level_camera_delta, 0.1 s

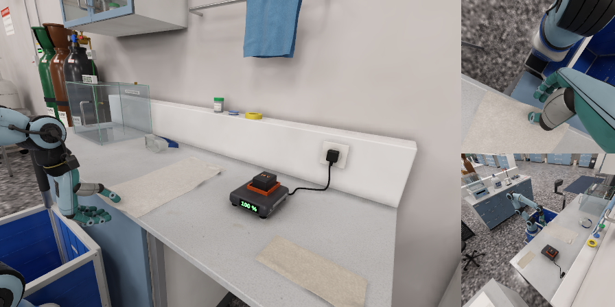R -333 372 548, 54 60 60, -40 80 -44, 35, tips 18 29 148, 25 82 149, 5 82 149, -15 82 145, -33 85 130. Camera 366, 2 33 94, 100 -5 0

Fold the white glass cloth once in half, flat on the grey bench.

R510491510500500500499t500500500m500500500r500500500l500500500
